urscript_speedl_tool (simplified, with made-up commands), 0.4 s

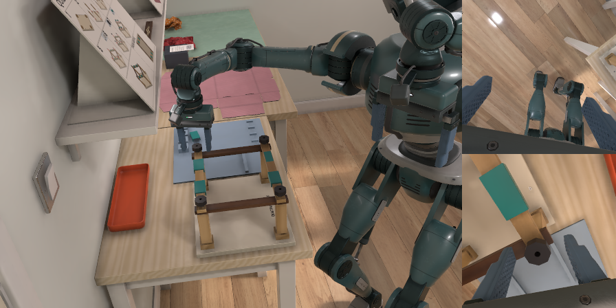R -153 679 1094, 0 100 0, -99 0 16, 60. L 266 442 667, 0 100 0, -65 0 76, 110. Base. Camera 840, -4 55 84, 100 8 0

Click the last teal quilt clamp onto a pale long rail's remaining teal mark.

right: speedl(in_tool([-0.217, 0.066, 0.075, 0.00, 0.01, 0.81]), a=5)
right: rq_move(116)
left: speedl(in_tool([0.000, 0.000, 0.000, 0.00, 0.00, 0.00]), a=5)
left: rq_move(0)
set_base([0.000, 0.000, 0.000])
